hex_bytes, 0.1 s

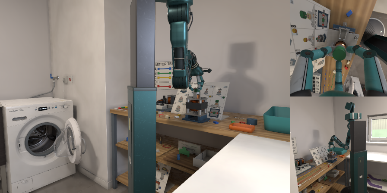R 364 74 1268, 10 99 5, -86 11 -49, 46, tips 0 -31 152, 28 16 152, -27 15 152. Base. Camera 296, 0 10 99, 100 0 0

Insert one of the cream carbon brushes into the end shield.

800800800800800800AB5800800800800800800800800800800800800
